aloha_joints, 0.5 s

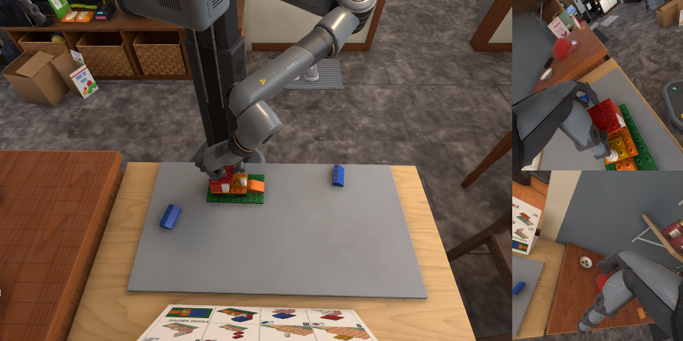R joints 97 40 -50 89 -112 102 -117, 525 43 475, 0 0 -100, 100 0 0, 96, tips 17 -13 122, 29 106 123, 6 107 125, -18 107 121. L joints -21 80 0 123 98 -49 -43, 407 338 95, -3 -1 -100, -53 85 1, 35, tips 17 -12 112, 27 -80 113, 6 -45 64, -14 -43 57. Torso joints 754. Base. Camera 768 633 743, -51 -27 -81, -45 89 -2
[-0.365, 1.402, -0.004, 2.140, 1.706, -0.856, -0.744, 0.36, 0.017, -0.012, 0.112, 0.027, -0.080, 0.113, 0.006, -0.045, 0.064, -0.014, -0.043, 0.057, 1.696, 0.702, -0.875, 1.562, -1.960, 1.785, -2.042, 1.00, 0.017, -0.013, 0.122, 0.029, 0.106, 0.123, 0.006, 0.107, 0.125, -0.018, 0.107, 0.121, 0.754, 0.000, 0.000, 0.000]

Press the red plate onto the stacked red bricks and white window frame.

[-0.383, 1.413, 0.026, 2.154, 1.716, -0.861, -0.734, 0.49, 0.017, -0.002, 0.123, 0.027, -0.091, 0.126, 0.006, -0.044, 0.069, -0.014, -0.041, 0.061, 1.696, 0.702, -0.875, 1.562, -1.959, 1.785, -2.042, 1.00, 0.017, -0.013, 0.122, 0.029, 0.106, 0.124, 0.006, 0.107, 0.125, -0.018, 0.107, 0.121, 0.754, 0.000, 0.000, 0.000]
